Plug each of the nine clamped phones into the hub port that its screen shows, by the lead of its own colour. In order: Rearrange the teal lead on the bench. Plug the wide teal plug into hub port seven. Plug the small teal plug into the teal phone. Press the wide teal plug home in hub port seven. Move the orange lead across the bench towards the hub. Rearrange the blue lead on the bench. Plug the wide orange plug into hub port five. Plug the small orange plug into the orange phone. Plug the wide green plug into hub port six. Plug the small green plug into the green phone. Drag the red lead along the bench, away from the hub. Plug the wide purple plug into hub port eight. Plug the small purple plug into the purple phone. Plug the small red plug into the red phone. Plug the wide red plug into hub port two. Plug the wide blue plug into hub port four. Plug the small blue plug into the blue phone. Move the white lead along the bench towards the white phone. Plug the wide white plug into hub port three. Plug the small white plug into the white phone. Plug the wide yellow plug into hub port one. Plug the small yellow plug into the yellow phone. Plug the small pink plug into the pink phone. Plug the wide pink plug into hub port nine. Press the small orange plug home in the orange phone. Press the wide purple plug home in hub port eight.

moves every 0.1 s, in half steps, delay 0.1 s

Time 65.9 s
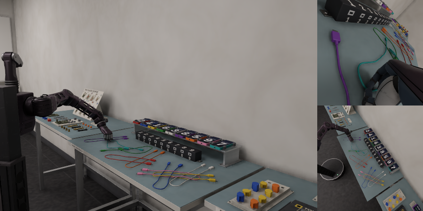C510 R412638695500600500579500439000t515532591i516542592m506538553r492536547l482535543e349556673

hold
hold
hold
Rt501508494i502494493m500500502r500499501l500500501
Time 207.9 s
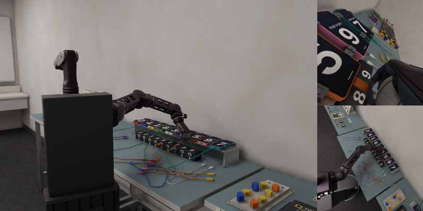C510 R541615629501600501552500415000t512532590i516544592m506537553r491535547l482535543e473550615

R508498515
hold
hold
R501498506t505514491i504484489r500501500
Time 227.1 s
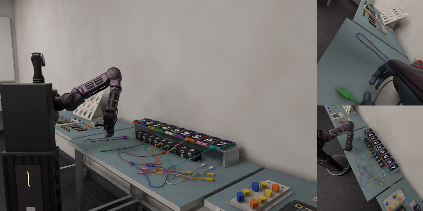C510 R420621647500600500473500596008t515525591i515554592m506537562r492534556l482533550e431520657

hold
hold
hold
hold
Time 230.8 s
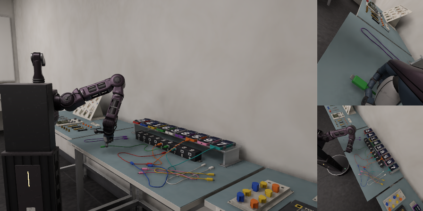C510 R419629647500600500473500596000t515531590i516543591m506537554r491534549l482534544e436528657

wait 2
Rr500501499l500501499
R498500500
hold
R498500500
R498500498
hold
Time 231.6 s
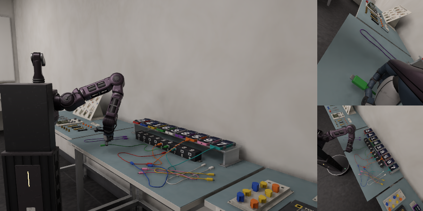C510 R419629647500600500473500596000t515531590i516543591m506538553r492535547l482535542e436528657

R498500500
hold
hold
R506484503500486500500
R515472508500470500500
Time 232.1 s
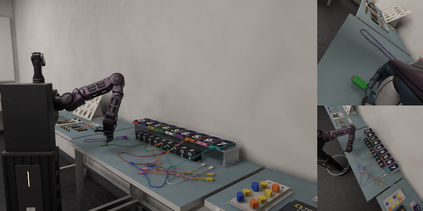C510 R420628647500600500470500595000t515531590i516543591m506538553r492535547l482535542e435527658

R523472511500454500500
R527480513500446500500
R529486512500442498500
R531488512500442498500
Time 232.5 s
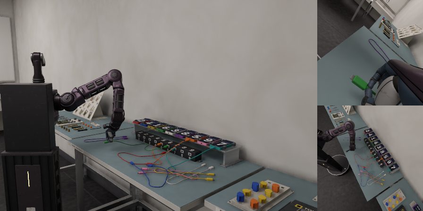C510 R426623649500600500437500577000t515531590i516543591m506538553r492535547l482535542e430522664

R531488512500442500500
R529490514500442500500
R529490514500440500500
R529488512500440500500
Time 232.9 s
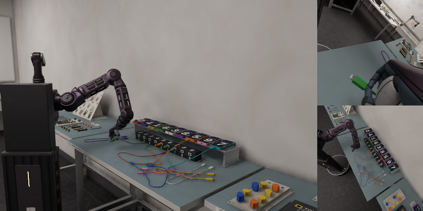C510 R432621652500600500409500542000t515531590i516543591m506538553r492535547l482535542e428523670

R529488512500442498500
R529490512500442498500
R529490512500442500500
R527490511500442500500
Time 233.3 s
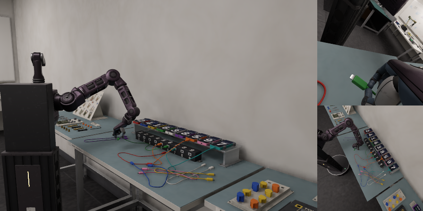C510 R439619654500600500400500500000t515531590i516543591m506538553r492535547l482535542e425524675

R529490512500442498500
R529490510500442498500
R529488510500442498500
R529488510498440498500
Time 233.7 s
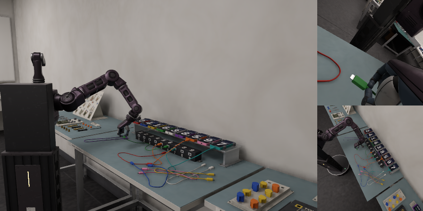C510 R446616657501600501410501457000t515531590i516543591m506538553r492535547l482535542e422524680

R529490510498442500500
R527490509500442500500
R529488510500442498500e485494510
R529488510500442498500
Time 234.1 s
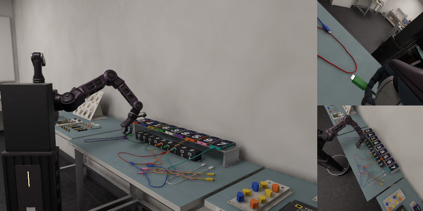C510 R452614659501600501436501423000t515531590i516543591m506538553r492535547l482535542e418524684

R529488510500442498500
R529488510498442498500
R529490510498442500500
R529490510498442500500
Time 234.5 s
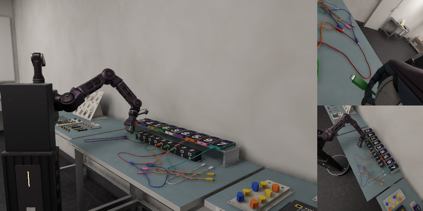C510 R459612661501600501476501403000t515531590i516543591m506538553r492535547l482535542e414522687

R529490508500442498500
R533490510500440498500
R537490513500442498500
R544494520500442498500
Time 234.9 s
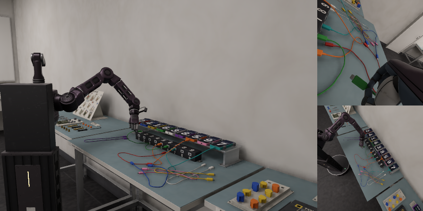C510 R467610664501600501519501402000t515531590i516543591m506538553r492535547l482535542e411520688

R559500529500446498500
R570508539500450498500
R570514541498462498500
R566516540500476498500
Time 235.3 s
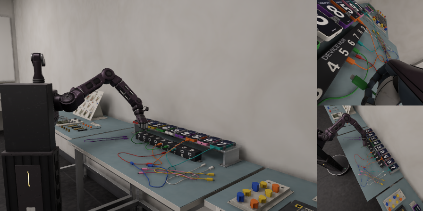C510 R481612671501600501553500415000t515531590i516543591m506538553r492535547l482535542e415524686

R550514534500488498500
R535510526
R522506519
R513504512502500500500
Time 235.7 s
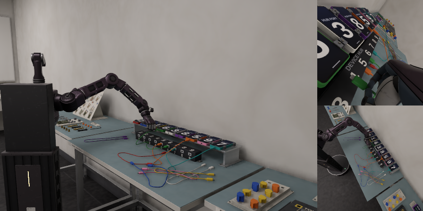C510 R490614678502600500558499418000t515531590i516543591m506538553r492535547l482535542e420531686

R505502507
hold
hold
R498498498
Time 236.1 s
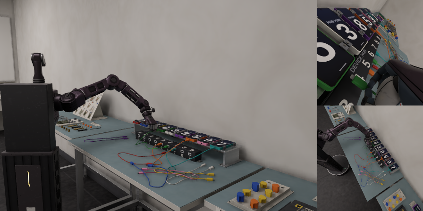C510 R491615679501600501558500419000t515531590i516543591m506538553r492535547l482535542e421532685

hold
hold
hold
hold
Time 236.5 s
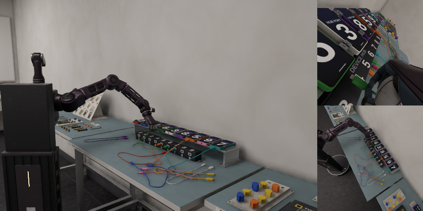C510 R491615679501600501558500418000t515531590i516543591m506538553r492535547l482535542e421532685

hold
hold
R500496502500498500500
R502496502498498500500
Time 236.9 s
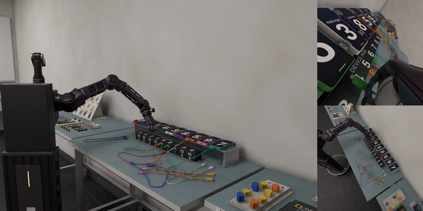C510 R491615679501600501558500419000t515531590i516543591m506538553r492535547l482535542e421532685

R502496502
R504498502
R503498504
R502498502
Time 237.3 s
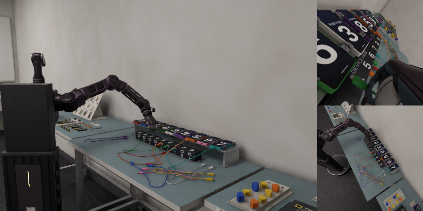C510 R492614680501600500559499419000t515531590i516543591m506538553r492535547l482535542e422533685

R502498502
R504498502
R503498504
R503500504
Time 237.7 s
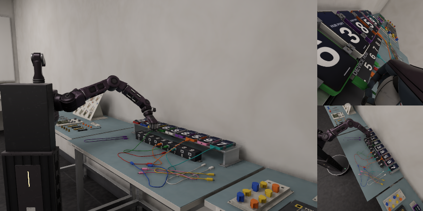C510 R493614680501600500559499419000t515531590i516543591m506538553r492535547l482535542e422534685

R505500507
R505500507
R507500509
R509500511
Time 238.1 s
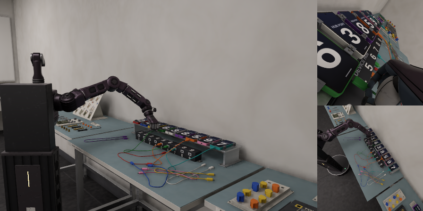C510 R494615681501600500558499419000t515531590i516544591m506538553r492535547l482535542e423535685

R508500513
R508500513
R510500515
R510500517
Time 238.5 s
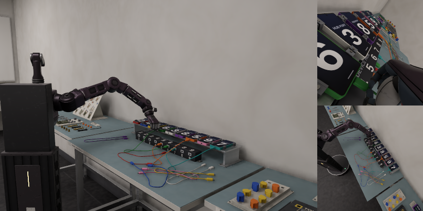C510 R495615682501600500558499419000t513532590i516544592m506538553r492535547l482535542e424537684

hold
hold
R506498513
hold
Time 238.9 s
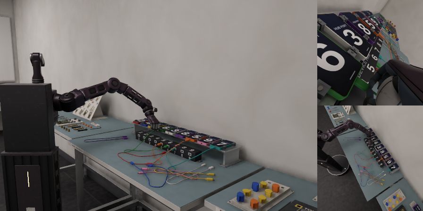C510 R495615682501600500558499418000t512532590i516544592m506538553r492535547l482535542e424537684

R505498511r500501500
R499498506t504510494i502491493m500499502r500500501l500500501
R494496499t503501498i500502497m500498506r500499505l501499503
R494496497t502494500i499509499m499500506l501498506
R495494495t502492501i499510500m499500508l500498504
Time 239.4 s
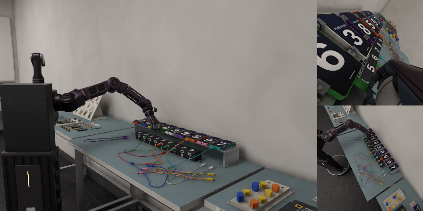C510 R495615682501600501558500419000t514531590i516546591m506537556r492534550l482535544e423535685

R493476475500498500500t501492501i499509501m500500504
R490460448i499504501m500499503r500500502l500500501
R486468414500496500500t500499500l500500501
R484490385500494502500t500501500i500499500
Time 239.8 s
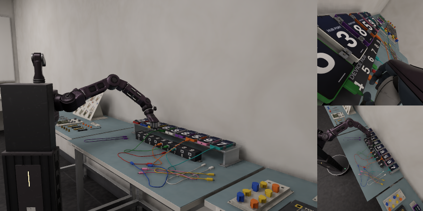C510 R494609674502600501560500420010t515523590i515555591m505536562r492534553l482533548e422527681

R483504373498494502500r500500502l500500501
R483508373498494500500l500500501
R482512383498494500500
R483516393l501500501
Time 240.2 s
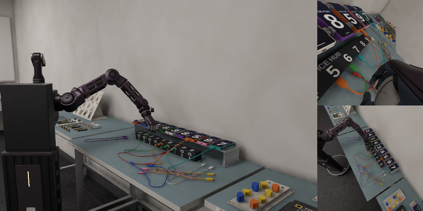C510 R491610648501600500564500423008t515524590i515554591m505536562r492534555l482533549e425521672

R487514412500496502500
R490512430
R492508463
hold
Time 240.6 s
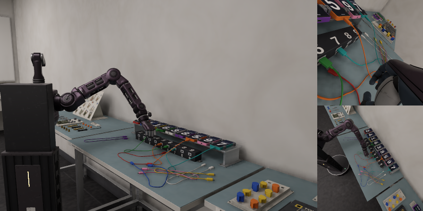C510 R489614630499600501565501424008t515525590i515554591m505536562r492534555l482533550e429521665

R498498502
R498498502
hold
hold
B500503500
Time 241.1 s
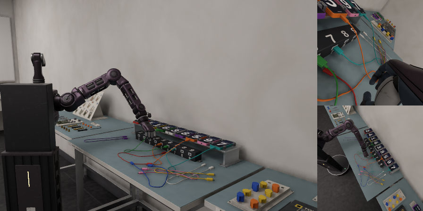C510 R489614630500600500565501424008t515525590i515554591m505536562r492534555l482533550e429521665

B502513500
B504528500
B506542500
B507552500
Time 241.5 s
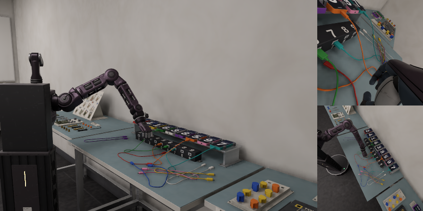C510 R478614631499600500565501424008t515525590i515554591m505536562r492534555l482533550e418521666

B508558500
B508560500
B507556500
B507550500
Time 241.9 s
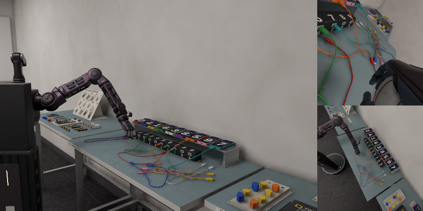C510 R452613633500600500565500424008t515525590i515554591m505536562r492534555l482533550e393521668

B506540500
B504528500
B501513500
hold
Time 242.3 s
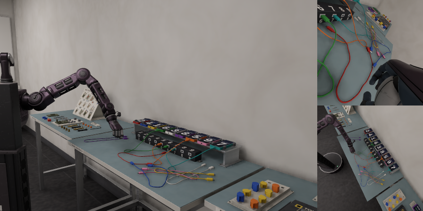C510 R439613634500600500565500424008t515525590i515554591m505536562r492534555l482533550e381522669

hold
hold
hold
hold
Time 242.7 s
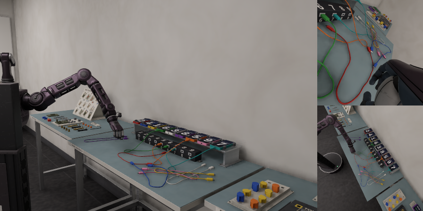C510 R441614634500600500565501424008t515525590i515554591m505536562r492534555l482533550e381521669

hold
hold
R498518500
R496534501
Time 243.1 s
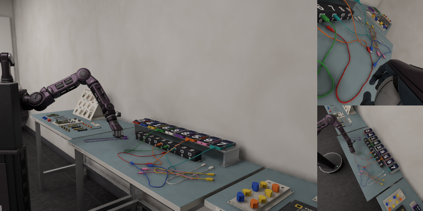C510 R440615634500600500565501424008t515525590i515554591m505536562r492534555l482533550e381523669

R496540501
R496534501
R496518501
hold
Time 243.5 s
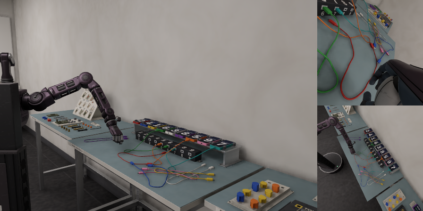C510 R440622634500600500565500424008t515525590i515554591m505536562r492534555l482533550e383528672

hold
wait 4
R500498502
hold
hold
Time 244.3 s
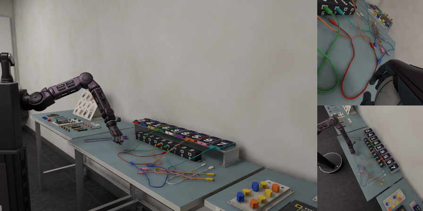C510 R440622634500600500565500424008t515525590i515554591m505536562r492534555l482533550e383528671

hold
R498514504500486500500
R499530506500470500500
R501542508500462500500
R501546508500460498500
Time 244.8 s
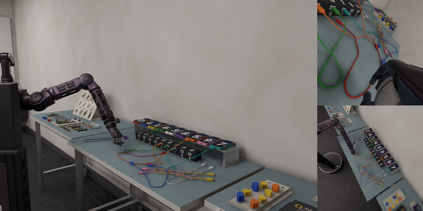C510 R440626635499600500575500434008t515525590i515554591m505536562r492534555l482533550e385533672

R499544506500468498500
R498538504500480500500
R498532502500490500500
R498522500
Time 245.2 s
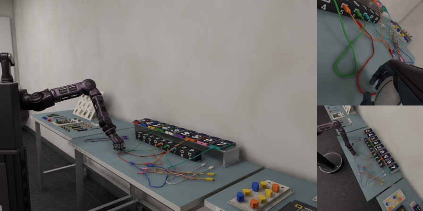C510 R440636636499600500587500451008t515525590i515554591m505536562r492534555l482533550e387542674

R498512500
hold
hold
Rt500504500i501496500
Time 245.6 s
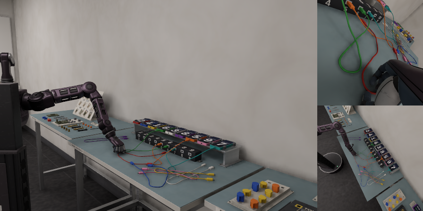C510 R441638636500600500587500451008t515525590i515554591m505536562r492534555l482533550e387543674

hold
Ri500495500
Rt500502500i500495500
hold
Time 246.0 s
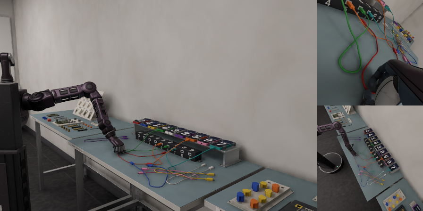C510 R441638636500600500587500451002t515528590i515549591m505536562r492534555l482533550e387543674

Rt500502500i501495500
Rt500503500i501495500
Rt500503500
Rt499504500i500496499
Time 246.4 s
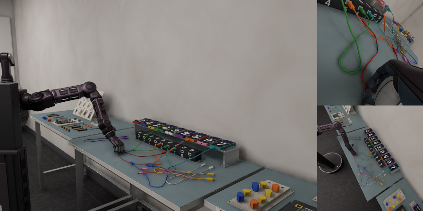C510 R441638636500600500587500451000t515531591i516544592m505536562r492534555l482533550e387543674

Rt499504500i500496499
Rt500504500i501496499
Rt500501499i500499499
Rt501507496i502493496m500500499r500500499l500500499
Rt501513492i502488491m500500497r500500497l500500498
Rt502516489i502485488
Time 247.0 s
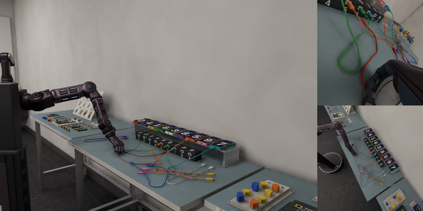C510 R440638636500600500587500451000t516532591i519543592m505536562r492534555l482533549e387543674

Ri499486490m500500497l500500498
Ri502485489m500500497r500500498l500500498
Rt502516490r500500498
R496498501m500500497r500500498l501501498
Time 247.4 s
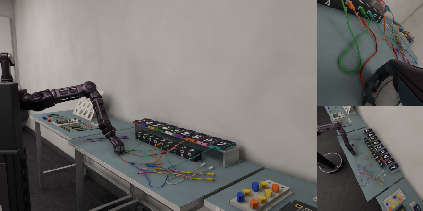C510 R441638636500600500587500451000t515532591i516543592m505536558r492534552l482533547e387543674

R485494508r500500498
R470488516m500500497r500500498l500501498
R457484523r500500498
R452484526m500501498r500500498l500500498
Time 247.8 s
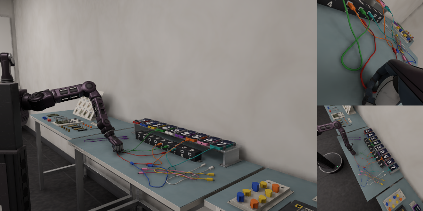C510 R436637638500600500587500451000t515532591i516543592m505536555r492534550l482534545e384542680

R450488528r499501498l500501499
R448492528m500501499
R448494526
R448496528r500501499
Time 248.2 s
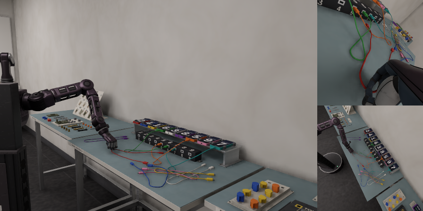C510 R426634644500600500587500451000t515532591i516543592m505537553r491535548l482535543e377540689

R448498528e470496533
R448498528r500501499
R448498526
R448498526
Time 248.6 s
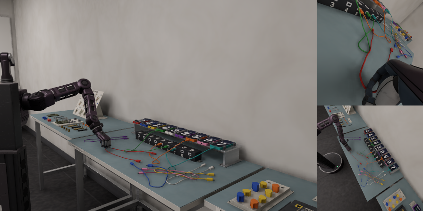C510 R415634650500600500587500451000t515532591i516543592m505537553r491536547l482535543e369540697

R448498528
R446498528
R448500526
R448500526
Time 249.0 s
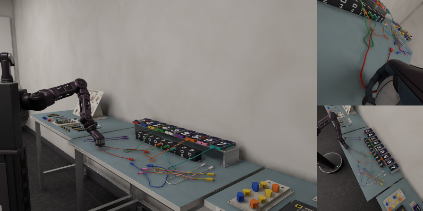C510 R404634656500600500587500451000t515532591i516543592m505537553r491536547l482535543e359541704

R448498528
R448498528
R451498524e455494521
R455498523e460494515
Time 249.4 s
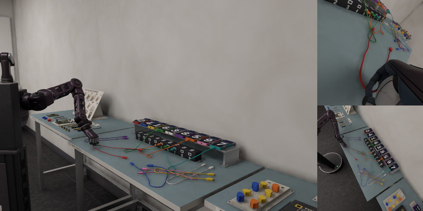C510 R393634662500600500587500451000t515532591i516543592m505537553r491536547l482535543e348541710

R463498520
R470500514
R483500508
hold
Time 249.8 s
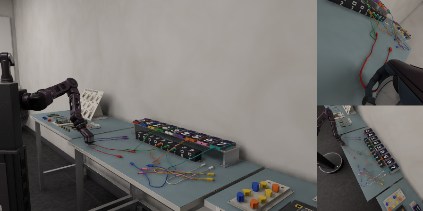C510 R386634666500600500587500451000t515532591i516543592m505537553r491536547l482535543e342540712

hold
hold
hold
Ri503486489
